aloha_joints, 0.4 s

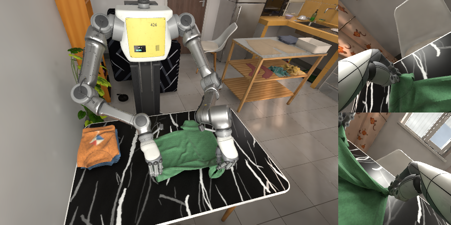R joints 45 27 -67 82 -5 -53 78, 753 -53 786, 34 5 -94, 93 13 35, 0, tips 18 46 134, 26 55 136, 4 52 134, -11 51 131. L joints 45 23 -32 73 18 -72 44, 800 215 827, 0 0 -100, -99 -13 0, 0, tips 18 -48 135, 27 -58 137, 7 -48 134, -11 -51 131. Torso joints 716. Base. Camera 1094 -113 1461, -71 20 -67, 23 97 4
[0.779, 0.401, -0.564, 1.277, 0.305, -1.258, 0.762, 0.00, 0.018, -0.048, 0.135, 0.027, -0.058, 0.137, 0.007, -0.048, 0.134, -0.011, -0.051, 0.131, 0.783, 0.474, -1.162, 1.431, -0.079, -0.916, 1.370, 0.00, 0.018, 0.046, 0.134, 0.026, 0.055, 0.136, 0.004, 0.052, 0.134, -0.011, 0.051, 0.131, 0.716, 0.000, 0.000, 0.000]

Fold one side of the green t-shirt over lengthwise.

[0.807, 0.386, -0.568, 1.198, 0.317, -1.221, 0.753, 0.00, 0.024, -0.091, 0.107, 0.018, -0.027, 0.121, 0.005, -0.038, 0.127, -0.012, -0.052, 0.131, 0.818, 0.463, -1.167, 1.397, 0.000, -0.916, 1.332, 0.00, 0.024, 0.088, 0.108, 0.018, 0.027, 0.121, 0.005, 0.040, 0.127, -0.011, 0.051, 0.132, 0.716, 0.000, 0.000, 0.000]
